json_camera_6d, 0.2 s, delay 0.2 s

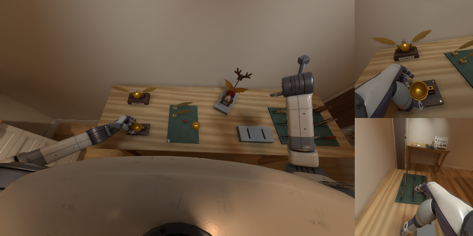R 523 -98 573, 13 0 99, 96 24 -13, 96, tips 15 -12 123, 21 106 124, 4 106 125, -13 107 122, -28 104 102. L -263 48 728, 49 35 80, 16 87 -47, 48, tips 15 -4 125, 15 -90 126, 6 -43 74, -10 -40 66, -21 -39 60. Base. Head 3 62. Camera 717, 0 -47 -88
{"right": {"position": [0.523, -0.098, 0.573], "rotation": [0.238, -0.971, -0.032, 0.962, 0.240, -0.126], "gripper": 0.096, "thumb": [0.015, -0.012, 0.123], "index": [0.021, 0.106, 0.124], "middle": [0.004, 0.106, 0.125], "ring": [-0.013, 0.107, 0.122], "little": [-0.028, 0.104, 0.102]}, "left": {"position": [-0.263, 0.048, 0.728], "rotation": [0.858, -0.356, -0.371, 0.156, 0.868, -0.472], "gripper": 0.048, "thumb": [0.015, -0.004, 0.125], "index": [0.015, -0.090, 0.126], "middle": [0.006, -0.043, 0.074], "ring": [-0.010, -0.040, 0.066], "little": [-0.021, -0.039, 0.060]}, "base": [0.000, 0.000, 0.000], "head": [0.054, 1.080]}

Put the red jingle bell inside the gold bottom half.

{"right": {"position": [0.523, -0.098, 0.573], "rotation": [0.238, -0.971, -0.032, 0.962, 0.240, -0.126], "gripper": 0.096, "thumb": [0.015, -0.012, 0.123], "index": [0.021, 0.106, 0.124], "middle": [0.004, 0.106, 0.125], "ring": [-0.013, 0.107, 0.122], "little": [-0.028, 0.104, 0.102]}, "left": {"position": [-0.214, 0.031, 0.703], "rotation": [0.831, -0.455, -0.320, 0.289, 0.845, -0.451], "gripper": 0.026, "thumb": [0.015, -0.020, 0.125], "index": [0.015, -0.073, 0.126], "middle": [0.006, -0.044, 0.074], "ring": [-0.010, -0.040, 0.066], "little": [-0.021, -0.039, 0.059]}, "base": [0.000, 0.000, 0.000], "head": [0.051, 1.078]}
